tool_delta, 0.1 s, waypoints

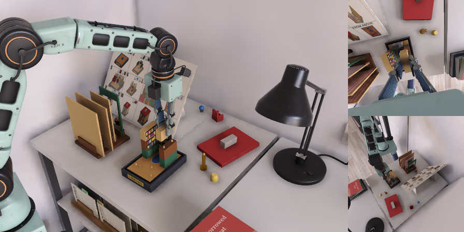R -45 646 882, -1 100 1, 78 1 -62, 21. Base. Camera 817, -2 57 82, 100 3 0

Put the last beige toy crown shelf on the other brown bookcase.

R501509511499500500479
